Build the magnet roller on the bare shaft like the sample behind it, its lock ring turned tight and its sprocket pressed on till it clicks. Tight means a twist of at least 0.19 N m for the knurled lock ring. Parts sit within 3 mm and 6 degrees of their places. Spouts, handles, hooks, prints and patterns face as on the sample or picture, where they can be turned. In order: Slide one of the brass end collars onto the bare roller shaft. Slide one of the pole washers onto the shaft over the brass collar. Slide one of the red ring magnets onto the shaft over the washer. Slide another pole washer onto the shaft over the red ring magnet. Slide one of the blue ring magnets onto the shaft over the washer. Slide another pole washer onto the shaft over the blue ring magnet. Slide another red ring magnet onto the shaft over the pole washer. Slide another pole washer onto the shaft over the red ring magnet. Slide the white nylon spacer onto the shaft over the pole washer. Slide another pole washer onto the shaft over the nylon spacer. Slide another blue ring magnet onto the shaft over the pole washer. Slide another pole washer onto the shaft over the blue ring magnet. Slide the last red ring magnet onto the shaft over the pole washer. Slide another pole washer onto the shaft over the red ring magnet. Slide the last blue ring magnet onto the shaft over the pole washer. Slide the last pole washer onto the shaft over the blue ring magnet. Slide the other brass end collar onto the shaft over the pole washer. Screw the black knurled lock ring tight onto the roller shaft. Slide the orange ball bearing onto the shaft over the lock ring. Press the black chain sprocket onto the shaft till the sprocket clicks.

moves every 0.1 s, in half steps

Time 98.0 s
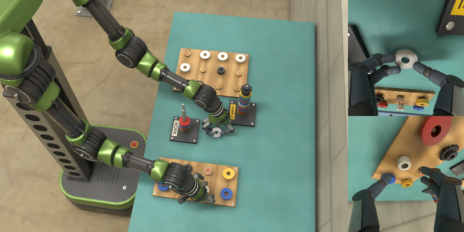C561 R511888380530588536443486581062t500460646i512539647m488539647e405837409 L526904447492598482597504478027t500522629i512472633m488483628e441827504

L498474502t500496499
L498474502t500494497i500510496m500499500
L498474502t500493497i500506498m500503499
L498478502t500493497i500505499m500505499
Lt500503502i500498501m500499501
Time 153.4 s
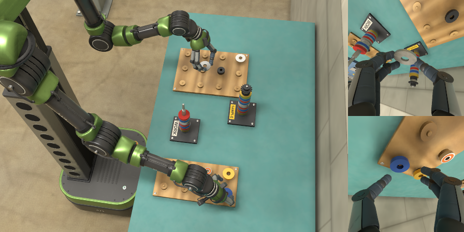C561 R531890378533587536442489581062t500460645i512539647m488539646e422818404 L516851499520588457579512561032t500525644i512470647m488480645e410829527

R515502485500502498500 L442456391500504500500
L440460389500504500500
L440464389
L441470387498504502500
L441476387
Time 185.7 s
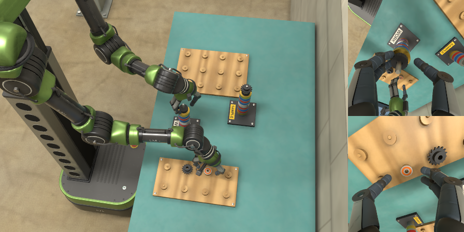C561 R515889402497600502413497550062t500460646i512538646m488539646e415823417 L494856458500600500592500540043t500526645i512470647m488463648e419825509

L432500499i500505499m500512499
L455500458i500501500m500510499
L496500444m500503499
L515498435m500500499
L517498431i500499500m500498500
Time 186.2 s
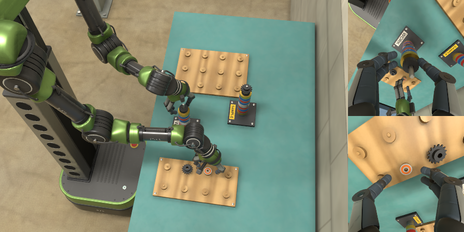C561 R515889403497600502413497550062t500460646i512538646m488539646e416823417 L489856453500600500591500540044t500535647i512474647m488475646e418825508

L542500453t500492499
L569498489t500490498
L546496532
L499498562t500499500
L475500584t500501500
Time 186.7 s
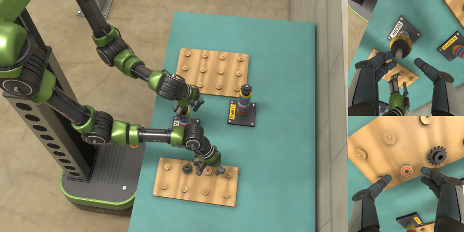C561 R515889401497600502413496550062t500460646i512538646m488539646e415823417 L498856449500600500592500540039t500526645i512469647m488473646e423823504

L473500592i500508499
L452500550i500510499m500502500
L432500499i500505499m500512498
L455500458i500501500m500510499
L497498442m500503499
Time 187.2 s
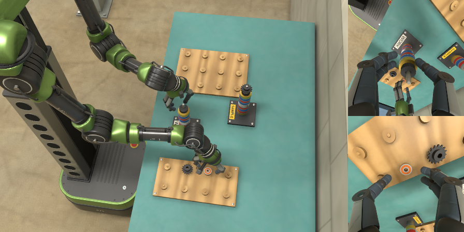C561 R515889403497600502413497550062t500460646i512538646m488539646e416823417 L487856458500600500592500540037t500528645i512474646m488473646e415826512

L515498435i500499500
L517498431t500498500m500499500
L542500453t500492499
L569498489t500490499
L546496532
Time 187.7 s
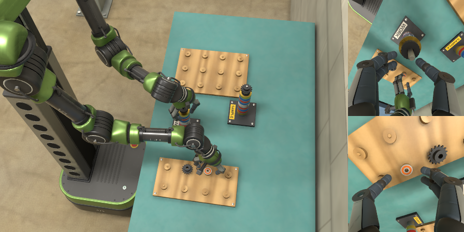C561 R515889402497600502413497550062t500460646i512538646m488539646e416823417 L495857447500600501592500540038t500528645i512473646m488474646e423822503

L499498560t500499500
L475500584t500501500
L473500592i500508499m500499500
L452500550i500510499
L432502499t500501500i500505499m500511499
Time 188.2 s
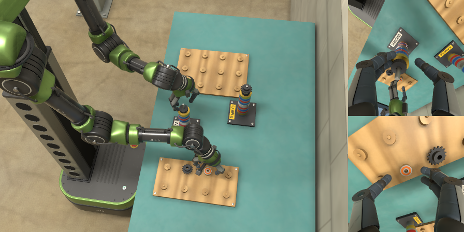C561 R515889402497600502413497550062t500460646i512538646m488539646e415823417 L492856460500600500592500540041t500528645i512473647m488466647e417826511

L455500458i500501500m500509499
L496498444i500499500m500503500
L515498435
L517498431m500499500
L542500453t500492499
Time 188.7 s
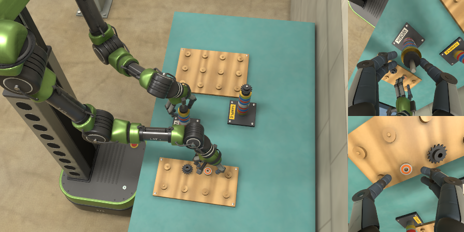C561 R516889403497600502413497550062t500460646i512538646m488539646e416823417 L490856450500600500592500540045t500536646i512474646m488474647e419824506

L569498489t500490499
L546496532
L501498560t500499500
L475500584t500501500
L473500594i500508499
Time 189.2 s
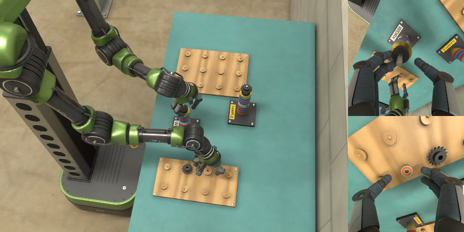C561 R515889401497600502413496550062t500460646i512538646m488539646e415823417 L496856454500600500592500540042t500527645i512465648m488471647e421824507

L452500550i500510499
L432500499m500512498
L455500456i500501500m500510499
L496498448m500503500
L519498461i500499500
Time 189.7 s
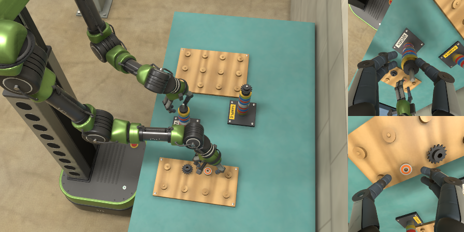C561 R515889403497600502413497550062t500460646i512538646m488539646e416823417 L487856457500600500592500540037t500528645i512474647m488474646e416826510

Lm500499500
Lt500495499m500499500
Lt500494499
Lt500493499
Lt500492499
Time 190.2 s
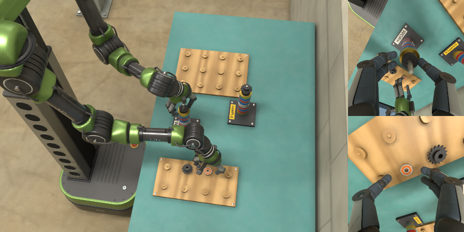C561 R515889402497600502413497550062t500460646i512538646m488539646e415823417 L490856453500600500592500540042t500533646i512473647m488474646e418825508

L493498485t500491499
L491498459t500490499
L514498455t500489498
L554500474t500487497
L561500513t500488497
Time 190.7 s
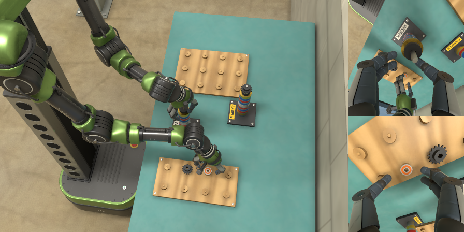C561 R515889402497600502413497550062t500460646i512538646m488539646e415823417 L493856447500600500592500540034t500525645i512473647m488473646e422823503

L522498548t500499500
L484500573t500505501
L475500594t500507501
L464500575t500505501i500510499
L436500525i500509499
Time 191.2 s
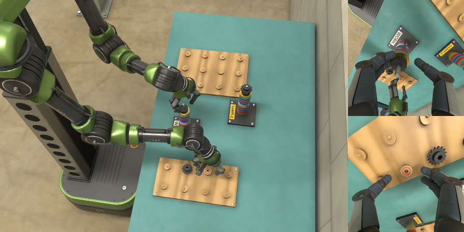C561 R515889402497600502413497550062t500460646i512538646m488539646e415823417 L494856459500600500592500540043t500527645i512471647m488464648e418826511

L440500475i500502499m500512498
L478500448m500505499
L511500439i500498500m500501500
L515498433
L527498440
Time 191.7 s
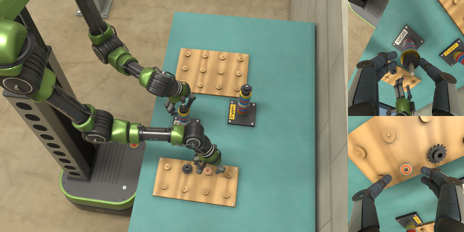C561 R515889403497600502413497550062t500460646i512538646m488539646e416823417 L490856452500600500591500540045t500536646i512473646m488474646e419825507

L561498469t500491498
L561498511t500491498
L522498548t500497500
L482500575t500500501
L475500594i500505499
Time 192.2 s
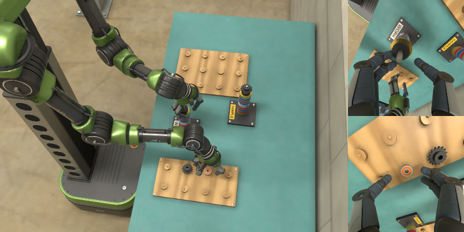C561 R515889401497600502413496550062t500460646i512538646m488539646e415823417 L496856452500600500592500540041t500527645i512465648m488473646e422824506

L464498573t500501500i500510499
L438500525t500501500i500509499m500508499
L440500475i500502500m500512499
L478500448m500505499
L509500438m500501500
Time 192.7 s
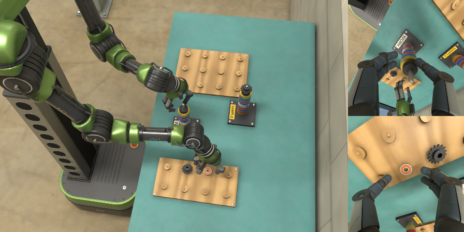C561 R515889403497600502413497550062t500460646i512538646m488539646e416823417 L487856457500600500592500540037t500529646i512474647m488474647e416826511

L513498433i500499500
L527498440t500494499i500499500
L561498469t500490498
L563498511t500490498
L522498548t500498500
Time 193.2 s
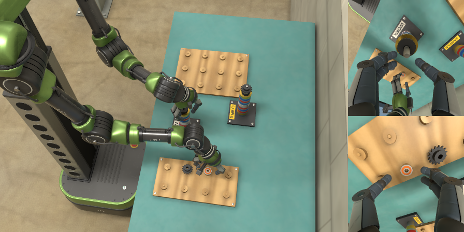C561 R515889402497600502413497550062t500460646i512538646m488539646e415823417 L497856448500600501592500540036t500527645i512473647m488474647e424822502

L482500575
L474500596t500502501
L464498575i500510499
L436502529t500501500i500511499
L440500477i500503500m500512498
